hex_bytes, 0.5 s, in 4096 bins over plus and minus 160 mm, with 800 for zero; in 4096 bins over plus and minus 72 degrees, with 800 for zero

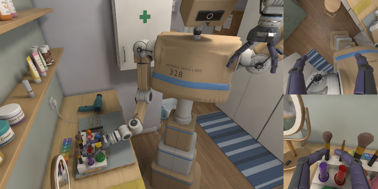R -310 705 528, -89 20 -41, -42 0 91, 19, tips 0 -19 145, 0 17 146. L 420 234 558, 0 100 0, -93 0 38, 126, tips 0 75 146, 0 -74 147. Base. Camera 1620, 0 54 84, 100 1 0

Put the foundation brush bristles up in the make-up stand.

77CD1559F7F64A0823D408008008008007F47FC7FE80E7FF800800800000800800800800800800800800800
